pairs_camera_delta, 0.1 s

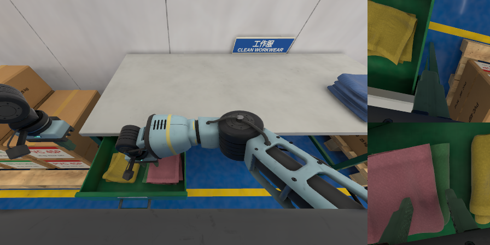R -145 181 546, 9 62 78, -100 6 6, 46. L -401 85 442, 1 61 79, -100 1 0, 0. Base. Head 0 52. Camera 1265, 0 -61 -79

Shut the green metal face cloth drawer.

R: position x=-3 y=-14 z=-16 rotation rx=+0.0 ry=-0.8 rz=+0.6 | L: position x=+0 y=+0 z=+0
